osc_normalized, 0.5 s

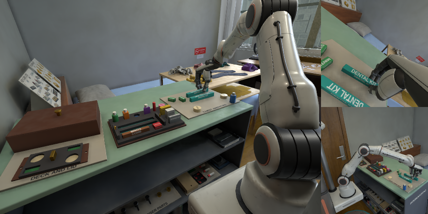R 727 -307 43, 4 -1 -100, 100 4 4, 15, tips 21 47 176, 34 83 179, 9 84 178, -14 60 80, -31 60 72. Base. Camera -72 372 419, 81 -38 -44, -44 -90 -5

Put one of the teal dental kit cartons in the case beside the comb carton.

[-0.149, 0.370, 0.356, -0.001, 0.026, -0.015, 0.99, 0.000, 0.000, 0.000, 0.000, 0.000, 0.000, 0.000, 0.000, 0.000, 0.000, 0.000, 0.000, 0.000, 0.000, 0.000, 0.000, 0.000, 0.000]
